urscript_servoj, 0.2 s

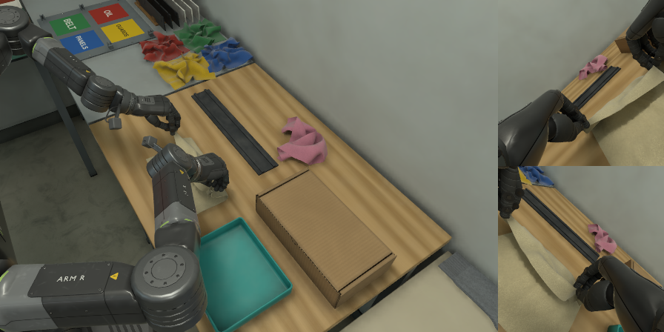R joints 101 36 -105 108 54 -57 75, 527 -75 57, 3 8 -100, 97 22 5, 0, tips 13 48 121, 22 55 125, 3 55 125, -13 50 122, -28 52 109. L joints 105 48 -111 120 34 -54 82, 523 131 83, 27 -8 -96, -93 25 -28, 0, tips 12 -51 121, 21 -46 124, 5 -55 129, -13 -47 122, -27 -49 109. Torso joints 257. Base. Camera 278 -651 841, 36 55 -76, 84 -55 0
servoj([1.7562, 0.6325, -1.8353, 1.8866, 0.9361, -0.9983, 1.3029]) # right
rq_move(255) # right
set_thumb([0.013, 0.048, 0.121]) # right
set_index([0.022, 0.055, 0.125]) # right
set_middle([0.003, 0.055, 0.125]) # right
set_ring([-0.013, 0.050, 0.122]) # right
set_little([-0.028, 0.052, 0.109]) # right
servoj([1.8239, 0.8423, -1.9366, 2.0988, 0.5930, -0.9400, 1.4264]) # left
rq_move(255) # left
set_thumb([0.012, -0.051, 0.121]) # left
set_index([0.021, -0.046, 0.124]) # left
set_middle([0.005, -0.055, 0.129]) # left
set_ring([-0.013, -0.047, 0.122]) # left
set_little([-0.027, -0.049, 0.109]) # left
set_torso([0.257])
set_base([0.000, 0.000, 0.0000])

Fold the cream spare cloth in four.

servoj([1.7471, 0.6387, -1.8366, 1.9099, 0.9144, -1.0070, 1.3238]) # right
set_thumb([0.019, 0.070, 0.109]) # right
set_index([0.020, 0.040, 0.118]) # right
set_middle([0.005, 0.047, 0.121]) # right
servoj([1.8122, 0.8544, -1.9396, 2.1277, 0.5785, -0.9504, 1.4305]) # left
set_thumb([0.019, -0.074, 0.108]) # left
set_index([0.019, -0.031, 0.116]) # left
set_middle([0.005, -0.040, 0.121]) # left
set_base([0.000, 0.000, -0.0001])
